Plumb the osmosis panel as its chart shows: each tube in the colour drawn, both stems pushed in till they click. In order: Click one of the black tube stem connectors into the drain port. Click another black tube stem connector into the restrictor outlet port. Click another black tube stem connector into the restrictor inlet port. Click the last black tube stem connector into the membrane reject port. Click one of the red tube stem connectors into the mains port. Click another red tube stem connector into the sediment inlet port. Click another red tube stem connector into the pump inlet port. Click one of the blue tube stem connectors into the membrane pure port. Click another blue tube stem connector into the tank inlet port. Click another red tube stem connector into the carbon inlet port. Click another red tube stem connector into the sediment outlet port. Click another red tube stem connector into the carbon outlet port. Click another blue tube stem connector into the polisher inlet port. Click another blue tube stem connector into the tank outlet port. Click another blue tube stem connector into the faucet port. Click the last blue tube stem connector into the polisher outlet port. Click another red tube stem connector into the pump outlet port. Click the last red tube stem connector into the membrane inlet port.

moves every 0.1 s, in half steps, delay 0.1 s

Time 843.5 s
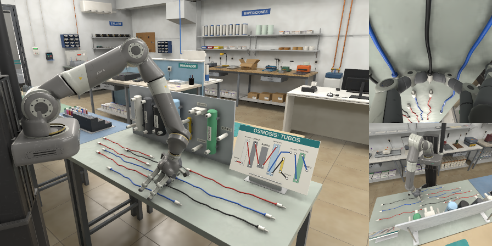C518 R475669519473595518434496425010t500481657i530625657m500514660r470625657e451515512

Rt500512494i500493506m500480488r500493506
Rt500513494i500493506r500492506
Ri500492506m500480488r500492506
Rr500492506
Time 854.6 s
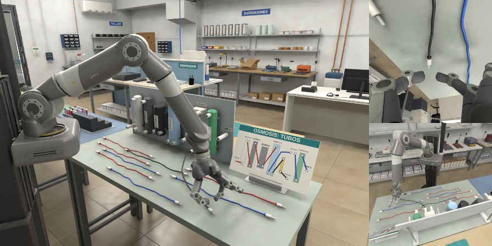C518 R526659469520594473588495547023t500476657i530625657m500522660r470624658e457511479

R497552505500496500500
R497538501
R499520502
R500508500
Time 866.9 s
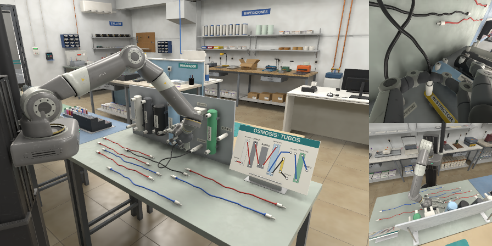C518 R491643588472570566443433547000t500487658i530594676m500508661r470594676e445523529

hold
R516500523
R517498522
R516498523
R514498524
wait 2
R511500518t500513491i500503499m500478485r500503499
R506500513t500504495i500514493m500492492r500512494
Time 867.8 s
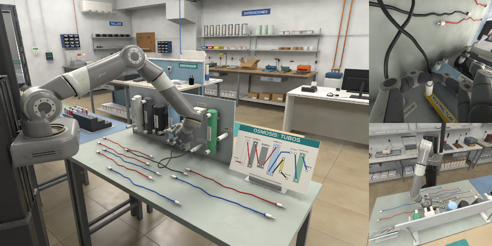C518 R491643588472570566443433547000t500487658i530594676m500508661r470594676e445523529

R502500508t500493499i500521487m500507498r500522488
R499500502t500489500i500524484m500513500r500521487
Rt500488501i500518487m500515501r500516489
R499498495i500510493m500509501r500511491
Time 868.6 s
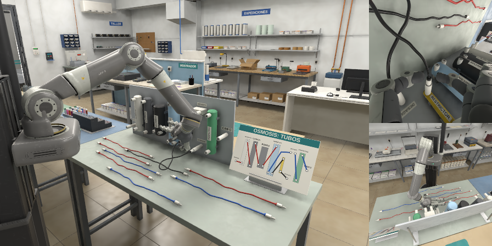C518 R489641584471570566442433546024t500475658i530621660m500522660r470624657e444519528

R435426460490466485500e438422510
R428422481489460482500e426420512
R422424503490456481500
R418430522490454478500
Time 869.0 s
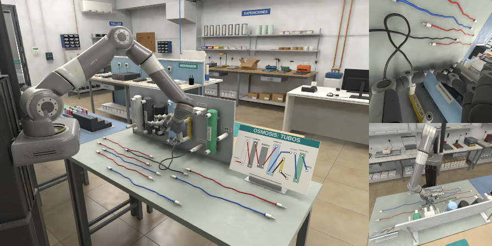C518 R476626575466577554425443534023t500476658i530623659m500522660r470624657e431502529

R416440537493454477500
R415450547495452476500
R417468556497452477500
R417486558499452478500
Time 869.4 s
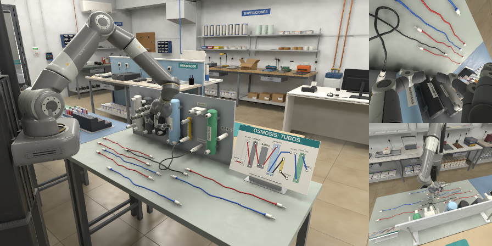C518 R457613582465586538409460507023t500476658i530623659m500522660r470624657e411488532

R419508559501452478500
R424524560503452479500
R426540559506452482500
R430554556507452483500
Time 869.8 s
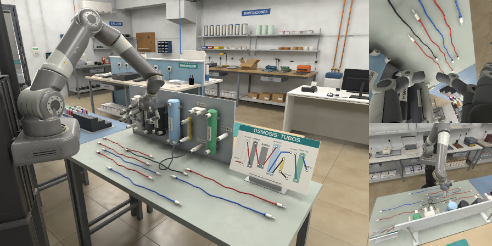C518 R440614595469591526407476472023t500476658i530623658m500522660r470624657e398486537

R435566552507452483500
R437572549509454484500
R441578546510458487500
R444582544508464491500
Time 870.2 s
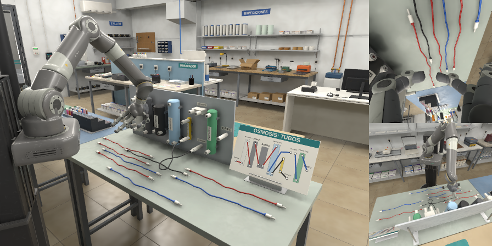C518 R425628606471594520422489439023t500476658i530623658m500522660r470624657e393493546

R449586540506478494500
R452588539504490498500m500499500
R460586532
R469576526500500500500
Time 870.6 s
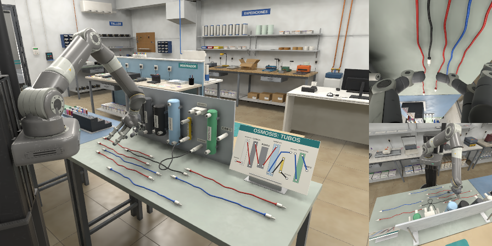C518 R413647616472594518435495424023t500476658i530623658m500522660r470624657e390506556

R481558517
R489538507
R496518502
hold
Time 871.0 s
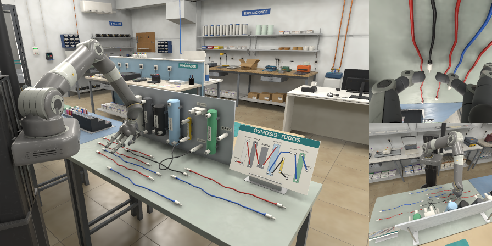C518 R408661620472594517435495424022t500476658i530623658m500521660r470624657e390516562

hold
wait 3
R501498498
hold
hold
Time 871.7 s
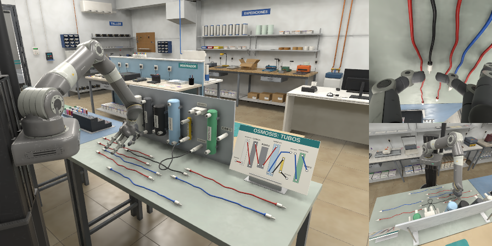C518 R408661620472594518435495424022t500476658i530623658m500521660r470624657e390516562

hold
R501514498
R499526497500498500500
R498528499
R498522499
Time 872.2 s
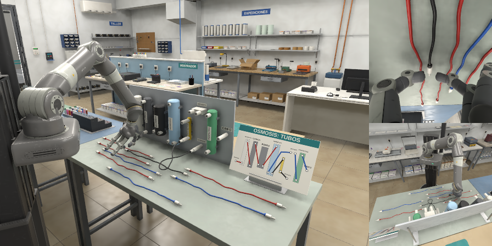C518 R408664620472594517436495424022t500476658i530623658m500521660r470624657e391519563

R493512492500496500500
R488504484500490500500
R485500482500484500500
R483500481500482500500
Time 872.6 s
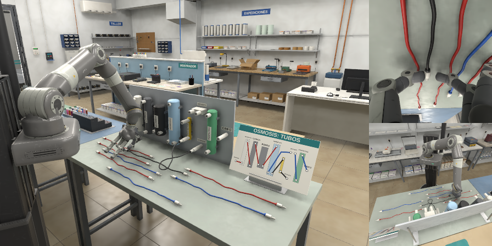C518 R407667618471594516438495421022t500476658i530623658m500521660r470624657e391520563

R485500482500484500500
R489500487500490500500
R498504496499498502500
R504510505499504502500
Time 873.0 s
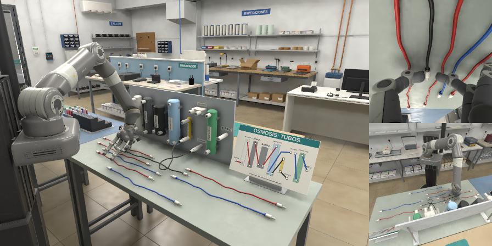C518 R403667614470594513448495415022t500476658i530623658m500521660r470624657e391519563

R506512506500506500500
R503512502
hold
Ri500502498
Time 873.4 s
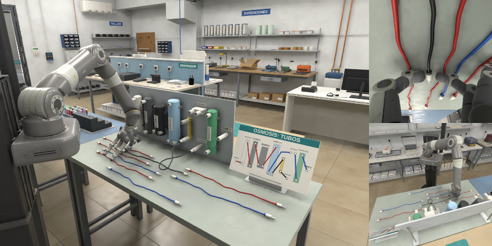C518 R404669615470594514446495416022t500477658i530624658m500521660r470624657e391521564

Ri500502497
Rt500499501
Rt500503501i500501499m500496501
Rt500505500i500501499
Rm500495500
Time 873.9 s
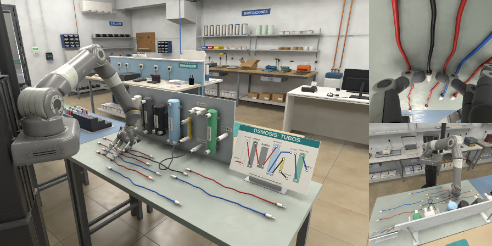C518 R404669615470594513446495416021t500477658i530624658m500521660r470624657e391521564

Rt500504500m500495500
Rt500504500m500495500
Rm500495500
Rt500504500m500499500
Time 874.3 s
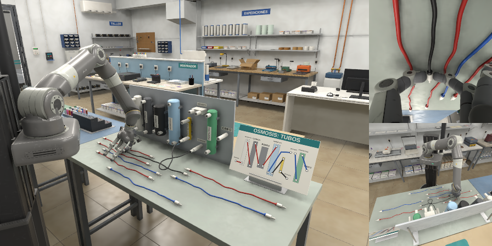C518 R404669615470594514445495416012t500480658i530624658m500515660r470624657e391521564

Rt500505497i500499501m500492495r500498502
Rt500510494i500496504m500483490r500494505
Rt500514491i500492507m500477485r500493506
Rt500513492i500490508r500492506
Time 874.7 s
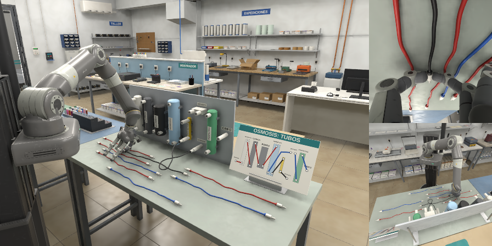C518 R404669615470594514445495416007t500482657i530624658m500513660r470622659e391521564

Rt500513493r500492506
Ri500491507r500492506
Rr500492505
Rm500478486r500492505
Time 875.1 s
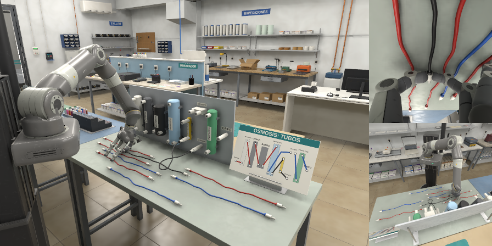C518 R404669615470594513445494416007t500482657i530621661m500513660r470613666e391521564

R500502500t500516491m500474483r500492505
R500482500t500521487i500492506m500468476r500492505
R504456498503504499500t500522486m500466474r500492504
R512422491502516504500t500521487i500492506m500467476r500494503
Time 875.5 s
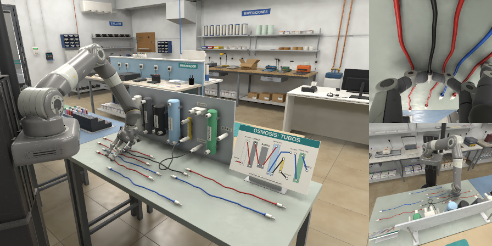C518 R404668615470594513445494416007t500483657i530616664m500512660r470603672e391520563

R521398484502530508500t500518489i500492505m500471480r500493503
R534392478500540516500t500515491i500492505m500476484r500491504
R542398471499544522500t500514492i500492505m500477485r500494503
R549410468499546525500t500516490i500492504m500474482r500498501
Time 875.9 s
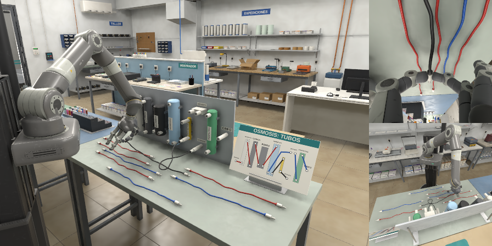C518 R409648612468592521430491429006t500483658i530606671m500512661r470594677e393504554

R552420466500548528500t500518489i500494503m500471479r500501499e538454446
R558428464500548528500t500520487m500468476r500502499
R562434462500548528500t500522485i500497501m500465472r500502499
R566440462499548530500i500497501r500502499
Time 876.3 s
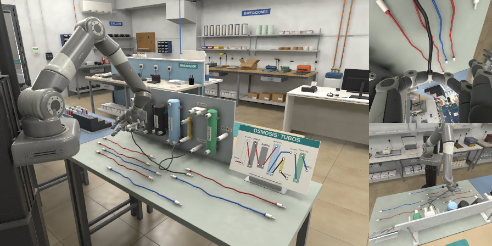C518 R420629605461585534412476459006t500483658i530599675m500512661r470592677e401492542

R570448460499548530500i500497501
R575454458496546530500i500498501
R578460457494544531500
R587470458494544534500
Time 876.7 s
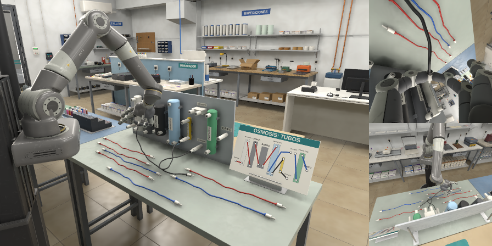C518 R433618598459578547410458489006t500483658i530596676m500512661r470594676e410487531

R594480458496542535500
R604490456497538537500
R609500460498536538500
R611510468503534534500
